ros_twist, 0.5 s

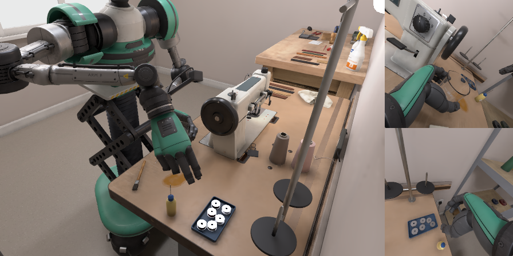R 593 -331 203, 20 21 -96, 75 -66 1, 38, tips 15 20 125, 24 74 126, 6 74 126, -10 40 66, -21 39 60. L 392 -103 88, 52 -80 -30, -84 -54 0, 64, tips 16 -4 125, 20 -82 125, 4 -84 125, -13 -83 121, -28 -80 109. Camera 830 -685 585, -46 70 -54, 83 56 2

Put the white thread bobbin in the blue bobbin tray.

right_twist: {linear: {x: -0.040, y: -0.016, z: 0.054}, angular: {x: 0.07, y: -0.05, z: -0.25}}
right_gripper: {position: 0.038}
right_thumb: {thumb_x: 0.000, thumb_y: 0.000, thumb_z: 0.000}
right_index: {index_x: 0.000, index_y: 0.000, index_z: 0.000}
right_middle: {middle_x: 0.000, middle_y: 0.000, middle_z: 0.000}
right_ring: {ring_x: 0.000, ring_y: 0.000, ring_z: 0.000}
right_little: {little_x: 0.000, little_y: 0.000, little_z: 0.000}
left_twist: {linear: {x: 0.179, y: -0.103, z: -0.019}, angular: {x: 0.01, y: 0.00, z: 0.37}}
left_gripper: {position: 0.049}
left_thumb: {thumb_x: 0.000, thumb_y: 0.000, thumb_z: 0.000}
left_index: {index_x: 0.000, index_y: 0.000, index_z: 0.000}
left_middle: {middle_x: 0.000, middle_y: 0.000, middle_z: 0.000}
left_ring: {ring_x: 0.000, ring_y: 0.000, ring_z: 0.000}
left_little: {little_x: 0.000, little_y: 0.000, little_z: 0.000}
